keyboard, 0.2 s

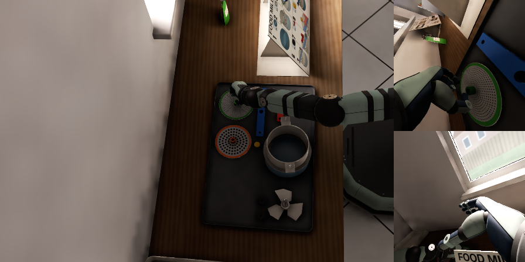R 61 1309 1060, -24 20 -95, -97 -8 23, 81, tips 13 -10 103, 18 89 104, 3 90 105, -11 90 102. L -72 1650 885, -41 91 -6, 14 0 -99, 16, tips 14 -19 90, 14 -59 91, 5 -37 62, -8 -34 56. Base. Camera 2463, -12 90 42, 99 13 0

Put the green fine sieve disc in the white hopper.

L> f1 s1
